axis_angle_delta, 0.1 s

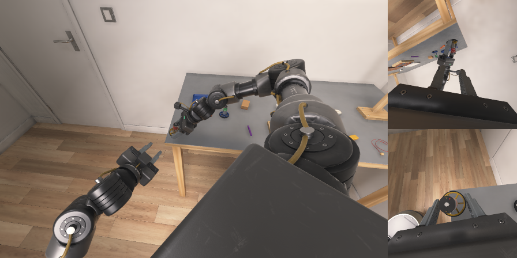R 540 -397 84, 54 37 -76, 64 -76 9, 59. L 438 -214 206, 40 -83 -38, 84 16 52, 33. Camera 104 -59 674, 46 -51 -73, -74 -68 0

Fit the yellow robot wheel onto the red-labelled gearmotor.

right position: 1.5 -3.8 -2.2; rotation: -0.01 0.71 -0.71 8.5; gripper: 4.9
left position: 0.0 0.0 0.0; rotation: -0.96 -0.21 -0.20 0.1
